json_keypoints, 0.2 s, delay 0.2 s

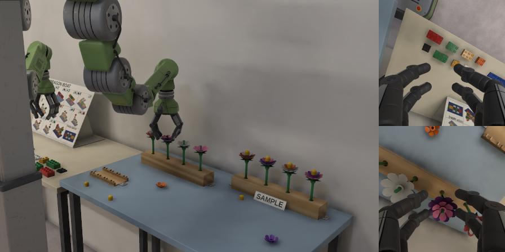R 559 -20 928, 0 0 -100, -44 90 0, 42, tips 18 -29 146, 18 29 147, -18 30 147, -18 -29 146. L 333 441 976, 0 0 -100, -38 93 0, 36, tips 18 26 147, 18 -26 147, -18 -25 147, -18 26 147. Base. Camera -650 -1084 1453, 75 59 -29, 62 -78 1
{"right": {"points": [558.8, -19.2, 1048.3, 572.8, -47.6, 928.5, 545.1, 8.4, 928.2], "thumb": [18.4, -29.2, 146.5], "index": [18.4, 29.3, 146.7], "middle": [-18.4, 30.0, 146.6], "ring": [-18.4, -29.2, 146.4]}, "left": {"points": [333.0, 441.4, 1095.6, 322.3, 467.4, 975.6, 343.7, 415.2, 975.6], "thumb": [18.4, 26.2, 146.6], "index": [18.4, -26.2, 146.8], "middle": [-18.4, -25.5, 146.8], "ring": [-18.4, 25.8, 146.8]}, "base": [0.0, 0.0, 0.000]}

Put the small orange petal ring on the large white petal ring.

{"right": {"points": [557.2, -19.8, 1054.4, 571.1, -48.5, 934.5, 543.4, 8.1, 934.2], "thumb": [18.4, -28.8, 146.5], "index": [18.4, 29.9, 146.7], "middle": [-18.4, 29.4, 146.6], "ring": [-18.4, -29.8, 146.4]}, "left": {"points": [333.0, 441.2, 1095.7, 322.3, 467.2, 975.7, 343.7, 415.0, 975.7], "thumb": [18.4, 26.1, 147.1], "index": [18.4, -26.0, 146.9], "middle": [-18.4, -25.8, 146.9], "ring": [-18.4, 25.9, 146.9]}, "base": [0.0, -0.1, 0.000]}
